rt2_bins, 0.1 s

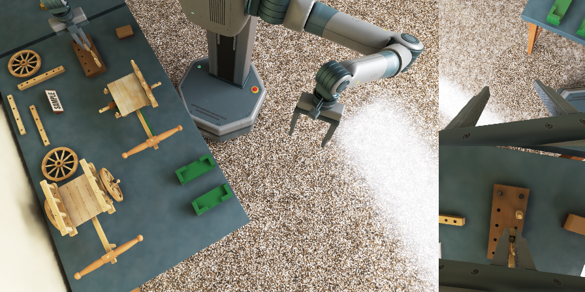R 374 -478 79, 0 0 -100, -81 59 0, 12. L 430 519 220, 28 11 -95, 1 -99 -11, 100. Base. Camera 853 395 1136, -28 -14 -95, -43 90 0

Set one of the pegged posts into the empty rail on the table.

0 144 118 130 128 128 128 255 128 128 128 128 128 128 56 128 128 128
